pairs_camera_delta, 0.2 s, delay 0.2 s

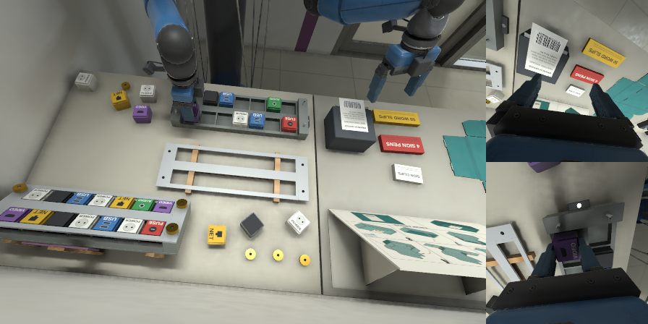R -154 -154 703, -6 41 91, 8 -91 41, 44. L 387 -180 623, 7 59 80, 98 -18 5, 94. Base. Camera 644, 6 -40 -91

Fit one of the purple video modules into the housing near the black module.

R: position x=-1 y=+4 z=+8 grip=-11 | L: position x=+0 y=+0 z=+0 rotation rx=+0.0 ry=+0.1 rz=+0.0
